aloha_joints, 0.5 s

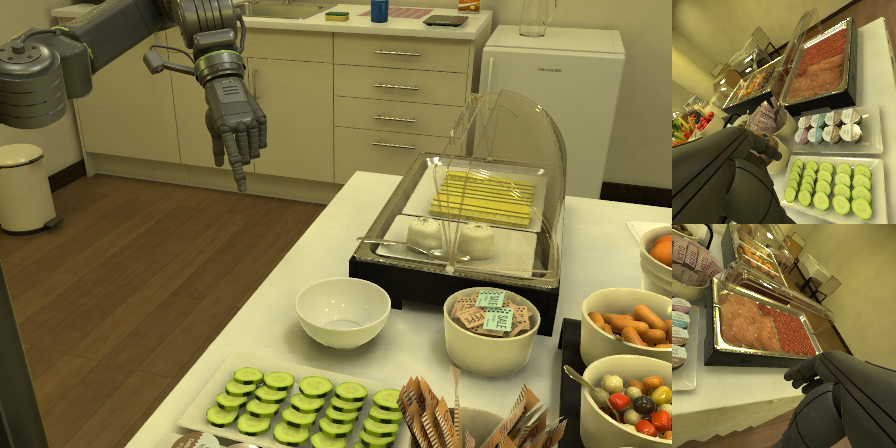R joints 134 4 -111 116 -92 68 -69, 405 72 307, 0 0 -100, 100 0 0, 81, tips 13 -10 103, 18 89 104, 3 90 105, -11 90 102, -24 88 86. L joints 70 135 -61 138 105 -52 9, 280 427 314, 0 0 -100, -100 0 0, 59, tips 13 10 104, 13 -87 104, 5 -36 63, -9 -34 56, -18 -33 51. Torso joints 706. Camera 1048 201 625, -81 40 -44, 44 90 0
[1.222, 2.350, -1.066, 2.414, 1.826, -0.913, 0.154, 0.73, 0.013, 0.010, 0.104, 0.013, -0.087, 0.104, 0.005, -0.036, 0.063, -0.009, -0.034, 0.056, -0.018, -0.033, 0.051, 2.347, 0.069, -1.943, 2.027, -1.611, 1.189, -1.200, 1.00, 0.013, -0.010, 0.103, 0.018, 0.089, 0.104, 0.003, 0.090, 0.105, -0.011, 0.090, 0.102, -0.024, 0.088, 0.086, 0.706]

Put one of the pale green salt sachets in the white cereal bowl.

[1.173, 2.281, -1.202, 2.233, 1.702, -0.803, 0.155, 0.35, 0.013, -0.013, 0.098, 0.013, -0.065, 0.096, 0.005, -0.037, 0.062, -0.009, -0.034, 0.055, -0.018, -0.033, 0.050, 2.346, 0.069, -1.943, 2.026, -1.611, 1.189, -1.201, 1.00, 0.013, -0.010, 0.103, 0.018, 0.089, 0.104, 0.003, 0.090, 0.105, -0.011, 0.090, 0.102, -0.024, 0.088, 0.086, 0.706]
